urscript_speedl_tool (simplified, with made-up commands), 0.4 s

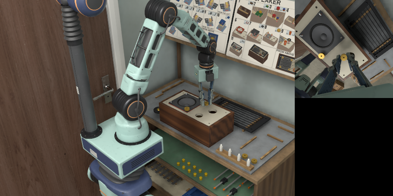R 209 920 1498, 0 100 -1, 97 0 25, 24. Base. Camera 1090, -4 51 86, 100 7 0

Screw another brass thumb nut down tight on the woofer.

speedl(in_tool([0.223, -0.047, 0.002, 0.00, 0.00, -1.15]), a=5)
rq_move(222)
set_base([0.000, 0.000, 0.000])
